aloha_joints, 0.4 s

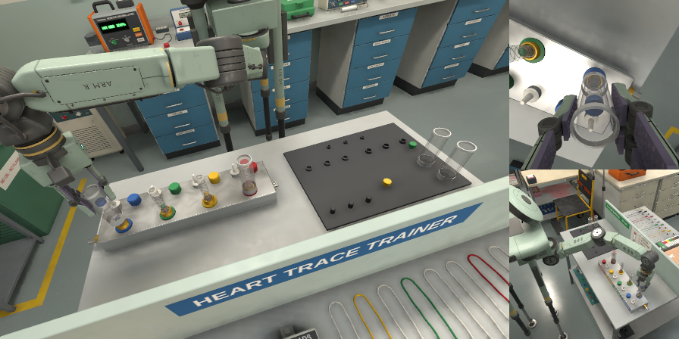R joints 16 113 93 60 69 99 -102, 648 -465 161, 0 0 -100, 42 -91 0, 34. Torso joints 606. Base. Camera 1040 -175 521, -69 11 -71, 26 96 -11
[0.286, 1.964, 1.626, 1.041, 1.203, 1.721, -1.781, 0.29, 0.606, 0.000, 0.000, 0.000]

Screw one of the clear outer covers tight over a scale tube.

[0.273, 1.934, 1.612, 1.072, 1.232, 1.707, -1.532, 0.23, 0.606, 0.000, 0.000, 0.000]
